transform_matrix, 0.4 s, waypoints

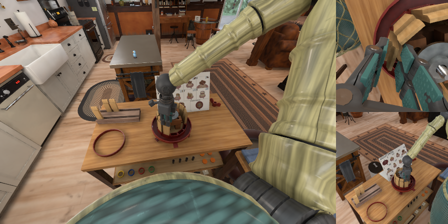R 519 -157 201, 0 0 -100, 76 -65 -1, 22. Base. Camera 126 -27 704, 65 -23 -72, -33 -94 0
matrix: 0.650 0.760 -0.003 0.519 0.760 -0.650 0.005 -0.157 0.001 -0.005 -1.000 0.201; gripper: 0.022
base: 0.000 0.000 0.000

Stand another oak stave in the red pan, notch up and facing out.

matrix: 0.650 0.760 0.009 0.570 0.760 -0.650 -0.002 -0.116 0.004 0.009 -1.000 0.254; gripper: 0.030
base: 0.000 0.000 0.001
